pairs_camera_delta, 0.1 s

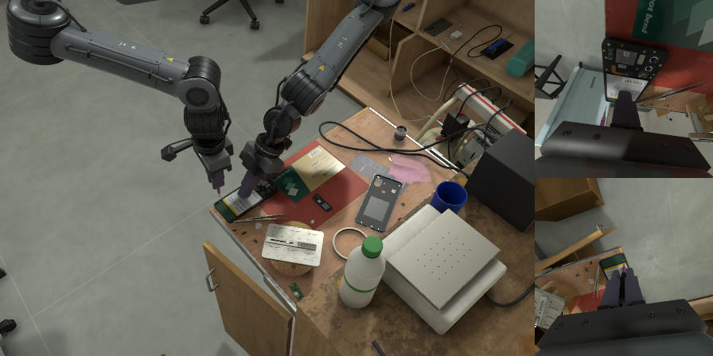R -119 4 1056, 2 60 80, -50 -69 52, 11. L -54 34 1116, -42 78 46, 63 62 -47, 0. Camera 1696, -1 -60 -80

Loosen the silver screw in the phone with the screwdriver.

R: position x=-1 y=+0 z=+1 rotation rx=+0.3 ry=+15.2 rz=+20.4 grip=-11 | L: position x=+0 y=+0 z=+0 grip=+4
